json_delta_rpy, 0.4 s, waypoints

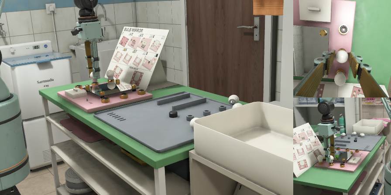R 514 24 84, 0 0 -100, 7 100 0, 47. Base. Camera -170 -1557 430, 50 82 -27, 84 -54 -7

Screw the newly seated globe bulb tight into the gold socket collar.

{"arm": {"position": {"x": -0.4, "y": -0.4, "z": 0.1}, "rotation": {"roll": -0.1, "pitch": 0.5, "yaw": 38.8}}, "base": {"forward": 0.0, "left": -0.1, "turn_left": 0.0}}
